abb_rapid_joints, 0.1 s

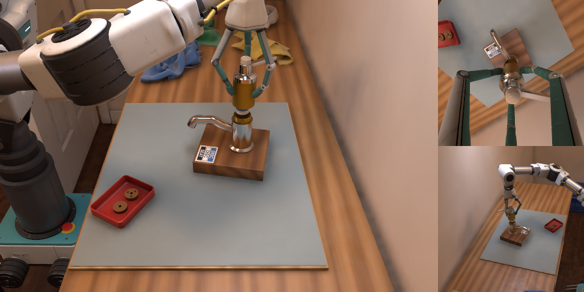R joints 123 31 -90 72 -77 105 -159, 651 -120 214, 0 0 -100, 93 37 0, 44, tips 0 -26 198, 25 15 199, -25 15 199. Torso joints 172. Base. Camera 608 -860 654, -1 77 -63, 100 1 -1
MoveAbsJ [123.4,31.2,-89.7,72.2,-77.4,104.9,-158.8], vmax, fine, tool0;
g_MoveTo 43.8;
Set_thumb [0.0,-26.3,198.0];
Set_index [24.7,14.9,199.0];
Set_middle [-25.5,15.4,199.1];
Set_torso [172.5];
Set_base [0.0,0.0,0.0];

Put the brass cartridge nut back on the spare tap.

MoveAbsJ [122.2,31.9,-90.1,73.9,-77.8,103.4,-158.1], vmax, fine, tool0;
g_MoveTo 28.9;
Set_thumb [0.0,-1.9,190.6];
Set_index [-10.2,-4.5,185.0];
Set_middle [10.5,-3.6,185.1];
Set_base [-0.1,-0.1,0.0];
